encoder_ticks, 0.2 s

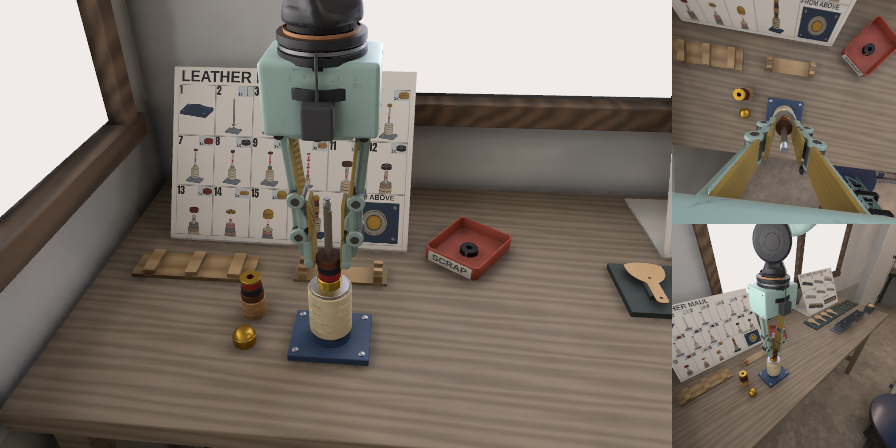R joints -48 55 78 0 47 -132, 655 692 164, 0 0 -100, -1 -100 0, 31. Torso joints 228. Camera 113 623 562, 83 9 -56, 10 -100 -2
1503,2675,2936,2048,2582,548,31,228

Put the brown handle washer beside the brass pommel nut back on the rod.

1503,2675,2936,2049,2582,548,0,228
